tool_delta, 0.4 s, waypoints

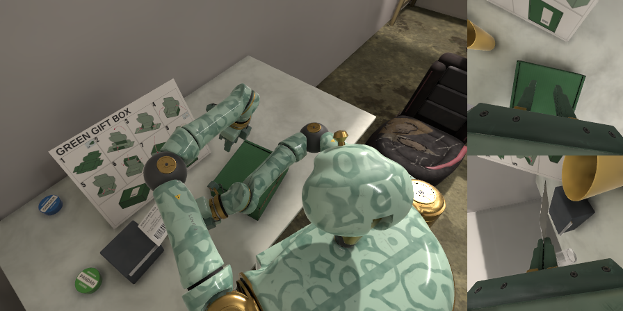R -176 746 335, -92 32 -23, 30 95 12, 0. L -18 705 603, -17 98 12, 52 -1 85, 34. Base. Camera 1835, -1 79 62, 100 1 0

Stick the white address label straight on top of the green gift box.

R566545374503497496499 L500499500 B500500500
